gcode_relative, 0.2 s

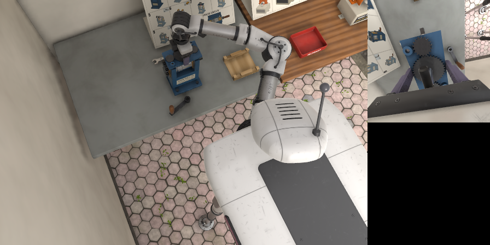R 727 59 222, 0 0 -100, -100 1 0, 80. Base. Camera -6 351 1587, 31 -12 -94, -39 -92 -1

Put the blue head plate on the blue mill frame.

G91 G1 X-0.3 Y0.0 Z-9.4 A0.0 B0.0 C0.0 S69.6
